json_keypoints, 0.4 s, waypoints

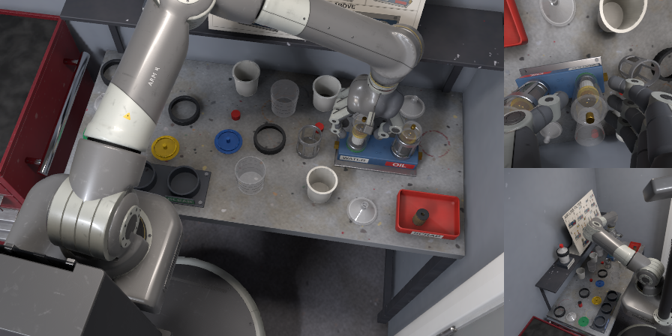R 494 -407 127, 1 5 -100, 11 99 5, 59, tips 0 -42 176, 30 38 178, 0 40 178, -30 38 178. Base. Camera -183 -330 1199, 43 12 -90, 24 -97 -1
{"arm": {"points": [493.0, -413.1, 246.3, 489.7, -445.7, 124.4, 498.4, -367.6, 128.7], "thumb": [0.0, -42.0, 176.1], "index": [30.3, 37.6, 177.8], "middle": [0.0, 40.1, 178.3], "ring": [-30.3, 37.9, 178.1]}, "base": [0.0, 0.0, 0.000]}

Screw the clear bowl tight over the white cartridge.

{"arm": {"points": [495.8, -411.9, 247.1, 505.3, -443.4, 125.5, 484.7, -369.3, 129.1], "thumb": [0.0, -41.7, 176.1], "index": [30.3, 37.8, 177.9], "middle": [0.0, 39.1, 178.0], "ring": [-30.3, 38.8, 178.2]}, "base": [0.1, 0.0, 0.000]}
